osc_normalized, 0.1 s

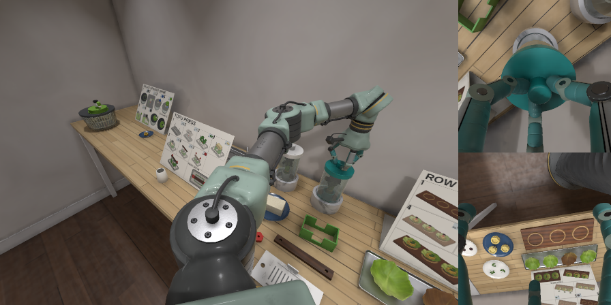R 372 -257 1303, 0 0 -100, 0 100 0, 142, tips 0 -82 147, 71 41 147, -71 41 147. L 540 536 1080, 1 2 -100, -48 88 1, 20, tips 0 24 144, 13 -7 143, -13 -7 143. Base. Head 80 34. Camera 40 88 1497, 14 81 -56, 99 -17 0

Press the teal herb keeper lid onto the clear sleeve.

[0.000, -0.003, 0.000, 0.000, 0.000, 0.000, -1.00, 0.000, 0.000, 0.000, 0.000, 0.000, 0.000, 0.000, 0.000, 0.000, 0.001, -0.002, -0.007, 0.000, 0.000, 0.000, 0.92, 0.000, 0.000, 0.000, 0.000, 0.000, 0.000, 0.000, 0.000, 0.000, 0.000, 0.000, 0.000, 0.000, 0.000]
